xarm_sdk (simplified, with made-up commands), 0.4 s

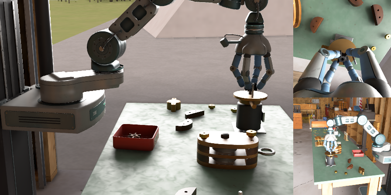R 670 91 157, 0 0 -100, 43 90 0, 20, tips 0 -19 158, 29 0 158, 0 20 158, -29 0 159. Base. Camera 549 -1211 449, -16 95 -26, 99 17 0
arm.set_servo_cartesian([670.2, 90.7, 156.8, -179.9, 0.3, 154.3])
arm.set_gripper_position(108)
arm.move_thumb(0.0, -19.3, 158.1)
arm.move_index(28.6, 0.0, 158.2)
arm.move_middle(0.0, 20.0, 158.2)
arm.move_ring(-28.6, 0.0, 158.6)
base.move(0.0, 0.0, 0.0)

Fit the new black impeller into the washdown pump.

arm.set_servo_cartesian([670.4, 91.1, 155.9, -179.8, 0.1, 154.3])
arm.set_gripper_position(90)
arm.move_thumb(0.0, -19.0, 158.1)
arm.move_index(27.2, 0.0, 157.7)
arm.move_middle(0.0, 19.7, 158.2)
arm.move_ring(-27.8, 0.0, 158.7)
